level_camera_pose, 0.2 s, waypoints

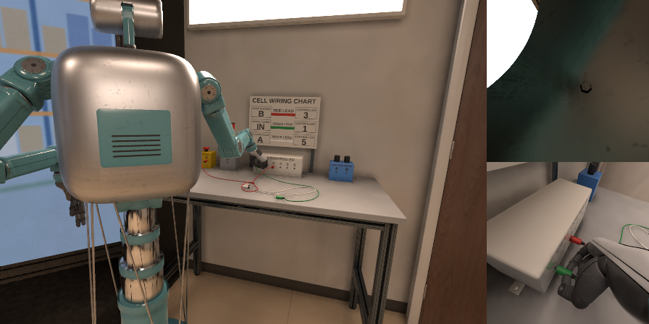R 96 339 1483, -10 87 48, 92 26 -28, 0, tips 17 36 106, 18 58 108, 6 44 63. L -557 384 842, 32 77 -55, 25 -63 -74, 96, tips 15 12 123, 21 -106 124, 4 -106 125. Base. Camera 1228, 1 20 98, 100 -3 0
R524585621490587548592526472000t500500500i500500500m500500500 L361596460532577445525437426096t500500500i500500500m500500500 B500500500

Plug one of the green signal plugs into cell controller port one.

R524584623490587548593526472000t503518489i504482488 L361596461532577445525437426096
